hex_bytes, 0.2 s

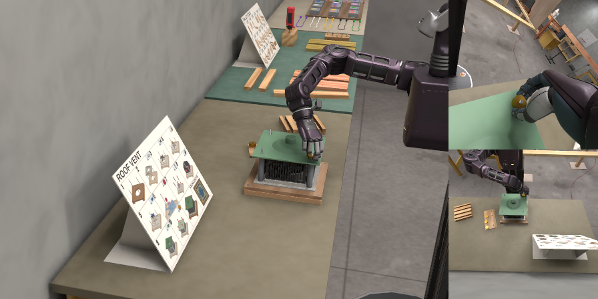R 292 801 1665, 0 100 -1, 39 -1 -92, 21, tips 12 21 105, 20 55 106, 5 54 105, -8 34 55, -17 33 50. Base. Camera 951, 1 43 90, 100 -2 0

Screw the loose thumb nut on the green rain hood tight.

800800800800800800F378198DC7997F27897D77F37957D68008007E68008007F3800800800
